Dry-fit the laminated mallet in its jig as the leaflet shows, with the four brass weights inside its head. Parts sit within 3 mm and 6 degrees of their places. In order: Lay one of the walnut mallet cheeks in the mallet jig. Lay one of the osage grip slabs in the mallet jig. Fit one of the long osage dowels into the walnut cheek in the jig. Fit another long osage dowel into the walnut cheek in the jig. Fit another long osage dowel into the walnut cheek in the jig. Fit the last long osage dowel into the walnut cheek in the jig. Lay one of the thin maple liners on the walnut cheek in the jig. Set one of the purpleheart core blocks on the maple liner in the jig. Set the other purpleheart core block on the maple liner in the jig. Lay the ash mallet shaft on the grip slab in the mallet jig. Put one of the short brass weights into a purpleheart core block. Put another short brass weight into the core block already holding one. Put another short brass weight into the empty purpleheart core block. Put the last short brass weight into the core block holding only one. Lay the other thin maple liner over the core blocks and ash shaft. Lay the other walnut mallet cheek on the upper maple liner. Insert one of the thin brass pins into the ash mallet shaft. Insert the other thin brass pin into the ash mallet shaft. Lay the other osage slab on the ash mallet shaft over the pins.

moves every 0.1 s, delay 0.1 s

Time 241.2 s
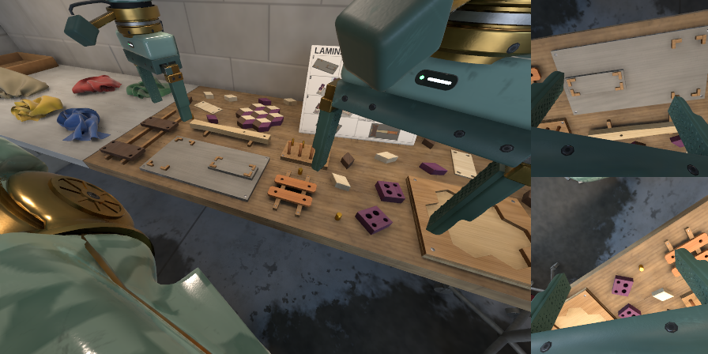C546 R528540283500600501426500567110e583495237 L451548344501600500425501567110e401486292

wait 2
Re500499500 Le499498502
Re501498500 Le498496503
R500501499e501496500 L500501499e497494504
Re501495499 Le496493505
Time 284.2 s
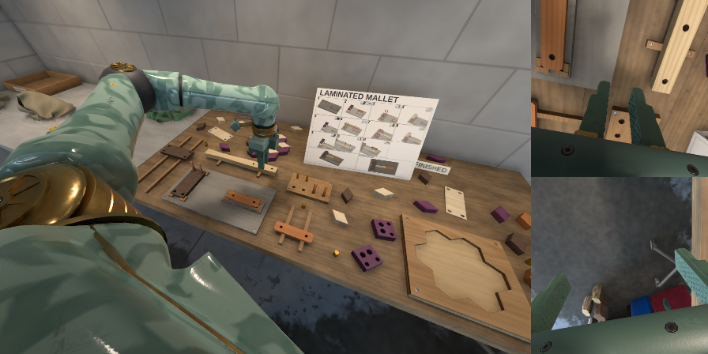C546 R629606218500600500536500593110e611540149 L502610369499600500538500593022e432538345

L560498486500500499500
L560499486
L558501487
L555504488
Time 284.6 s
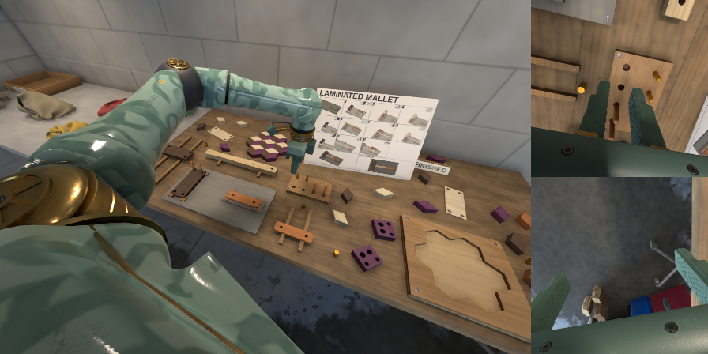C546 R629606218500600500536500593110e611540149 L531610362499600500538500593022e462538348

L544509490
L527515494
L511514498
L502507500
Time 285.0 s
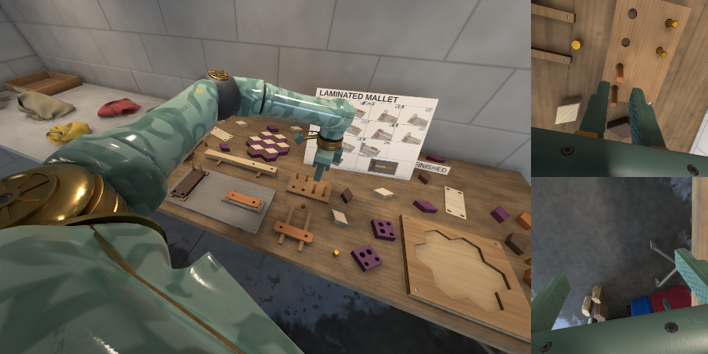C546 R629606218500600500536500593110e611540149 L544615359500600500538500593022e476542345

L500501500
hold
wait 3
L498500500
hold
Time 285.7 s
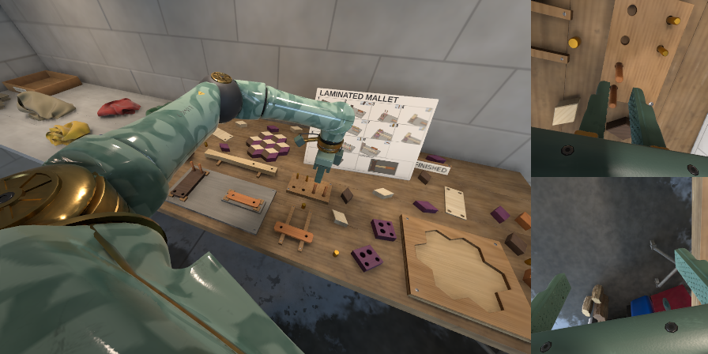C546 R629606218500600500536500593110e611540149 L545616359500600500538500593022e476543345

hold
L499499500
hold
L499501500500500500505
L499513500
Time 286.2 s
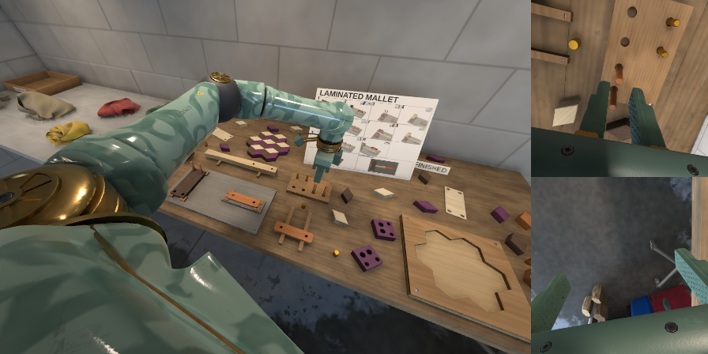C546 R629606218500600500536500593110e611540149 L544616359500600500538500593027e475543345

L499525500
L499527499
L499522499
L500512499
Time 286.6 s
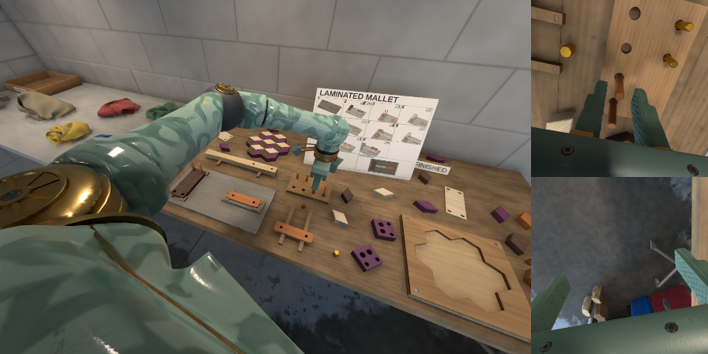C546 R629606218500600500536500593110e611540149 L544626359500600500538500592027e477549345

L500503500
hold
hold
L500499500500500500473
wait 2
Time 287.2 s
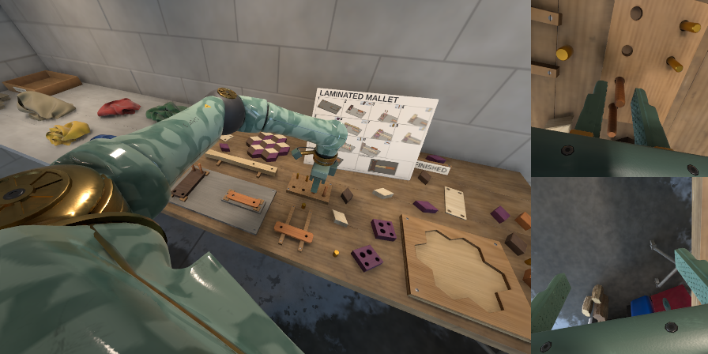C546 R629606218500600500536500593110e611540149 L544627359500600500538500593011e477549344

hold
L499490500e499491501
L499473500
L499463500
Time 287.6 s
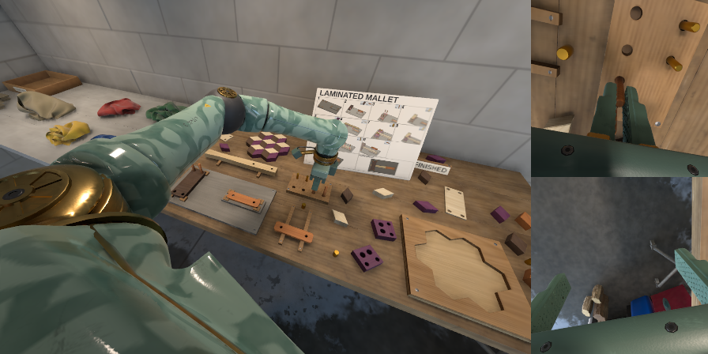C546 R629606218500600500536500593110e611540149 L544624359500600500538500592009e476546345

L497463499
L487470500
L470480501
L453489501499500500500
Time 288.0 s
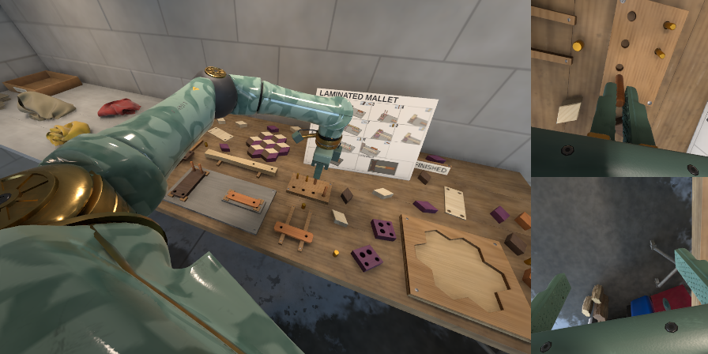C546 R629607218500600500536500593110e611540149 L540610359500600500538499592009e468538347

L440496501
L434501500
L433502500
L433502500
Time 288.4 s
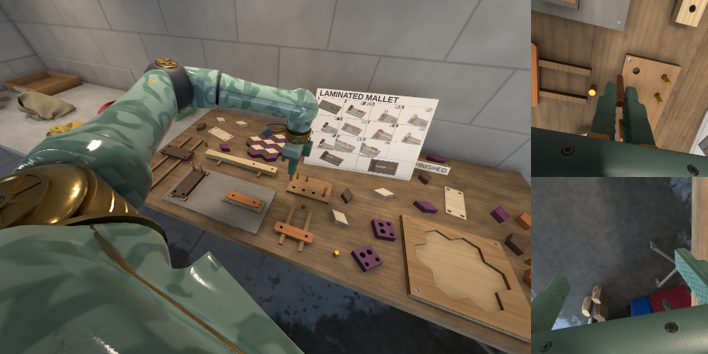C546 R629607218500600500536500593110e612540149 L515609360501600500538500592009e441538347

L432502500
L432502500
L432502500
L432502500
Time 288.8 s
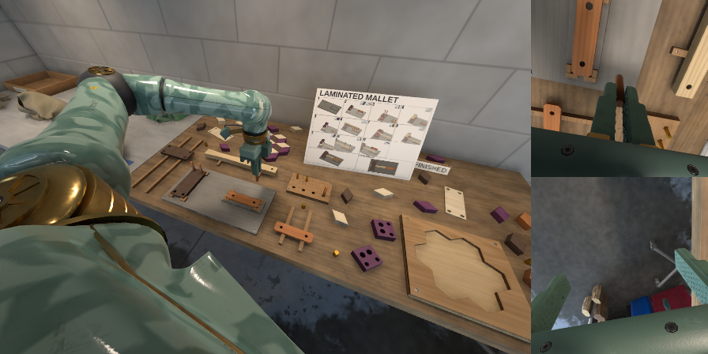C546 R629607218500600500536500593110e612540149 L486609360501600500538500592009e414540337

L433502500
L433502500
L432502500e459509455
L432502500e464510454
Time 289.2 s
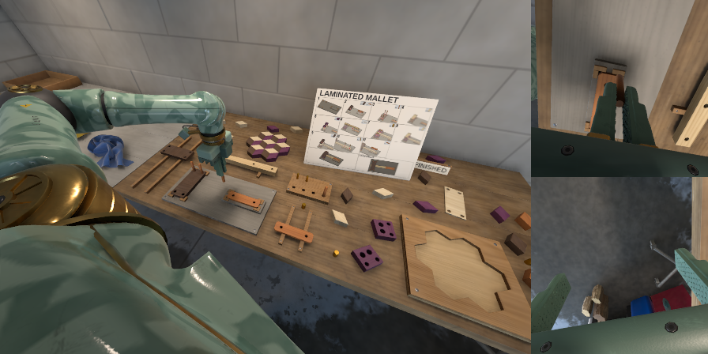C546 R629606218500600500536500593110e611540149 L457610360501600500538499592009e394543320

L433502499e470511455
L434504499e476509459
L438508500e484509464
L452514500e490508476
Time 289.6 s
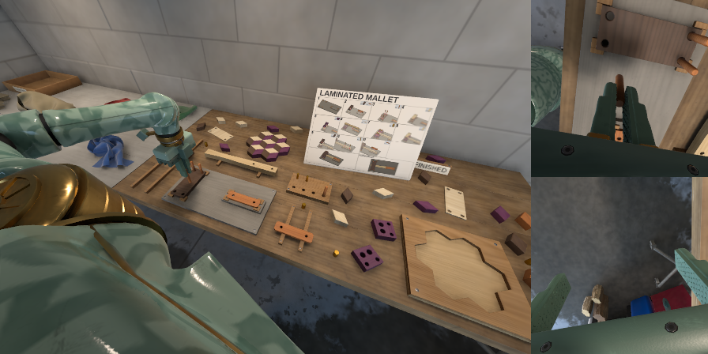C546 R629606218500600500536500593110e611540149 L429612360501600500538499592009e383547302

L473521500e497507489
L490519500
L498509500
hold
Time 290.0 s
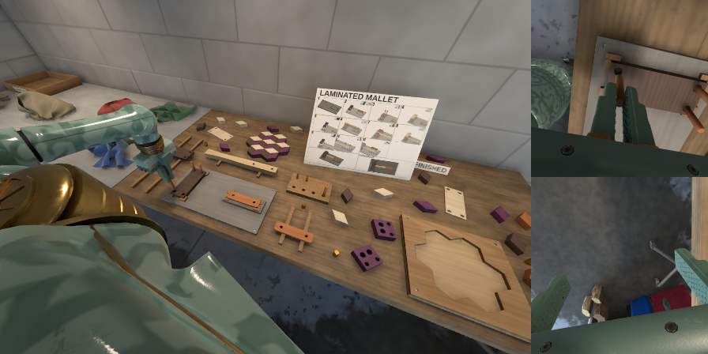C546 R629606218500600500536500593110e612540149 L419619360501600500538499592009e382549299

hold
hold
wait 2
L501500500
hold
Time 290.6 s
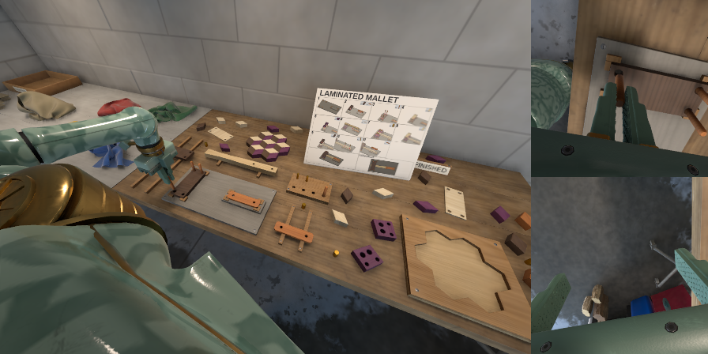C546 R629606218500600500536500593110e612540149 L419619360501600501538499592009e382549299

hold
hold
L499506499
L499513498501499499500
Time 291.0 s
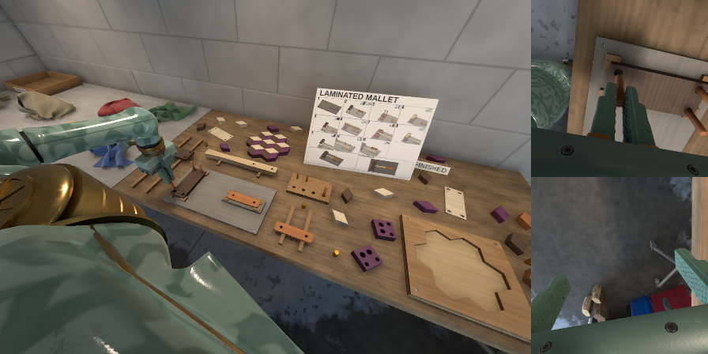C546 R629606218500600500536500593110e611540149 L419621360501600500538499592009e382549299

L500516499
L500514499
L500508500
L500502500
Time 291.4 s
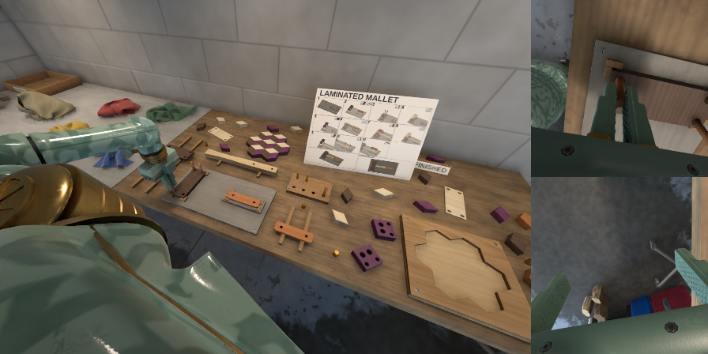C546 R629606218500600500536500593110e611540149 L419626360501600501537498593009e382550300

hold
hold
L500501500500501500513
hold
L500501500500500500500
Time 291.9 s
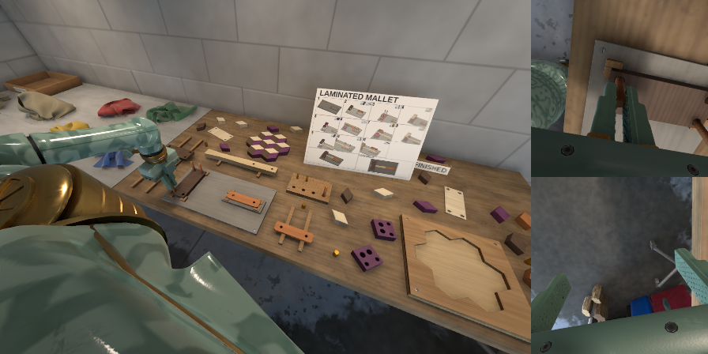C546 R629607218500600500536500593110e611540149 L419626360501600501538498593021e382550300

hold
L500491500
L500476500e498498496
L502468500e498498496
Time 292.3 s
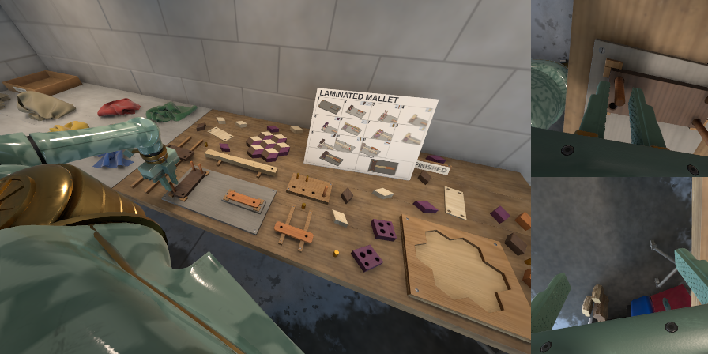C546 R629606218500600500536500593110e612540149 L419625360501600501538498593022e382550300

L505469499
L517476499
L534484500
L548491500
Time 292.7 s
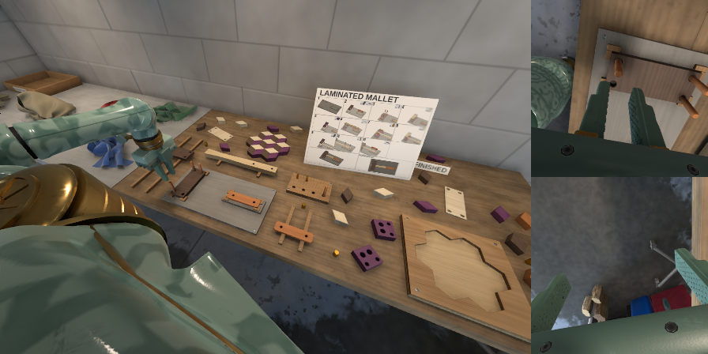C546 R629606218500600500536500593110e612540149 L422612360501600502538498593022e382547299

L557496500
L561498499
L562499499
L562500499
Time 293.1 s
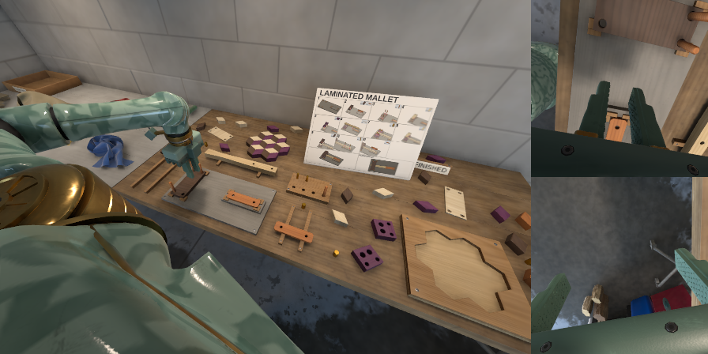C546 R629606218500600500536500593110e611540149 L449610359501600501538499593022e393543319

L562500499
L562499499
L562499499e548490537
L562499498e551490532
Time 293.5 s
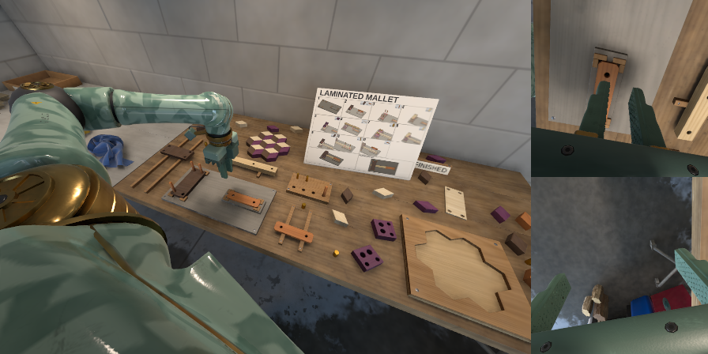C546 R629606218500600500536500593110e611540149 L476610359501600500538499593022e412540336

L562498499500500500500e555492528
L561500498
L561499499
L562499499
